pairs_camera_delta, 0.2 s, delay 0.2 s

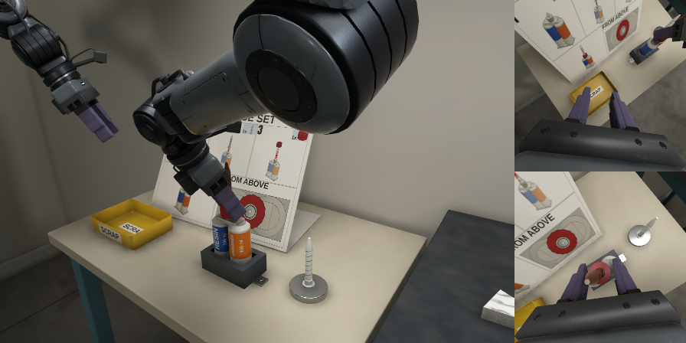R -50 64 654, 46 71 53, 49 30 -82, 45. L -328 -86 770, 53 77 36, 12 35 -93, 36. Base. Camera 1234, -4 -93 -36

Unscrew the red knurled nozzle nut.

R: position x=-1 y=+1 z=+0 rotation rx=+1.5 ry=+45.4 rz=+17.0 | L: position x=+0 y=+0 z=+0
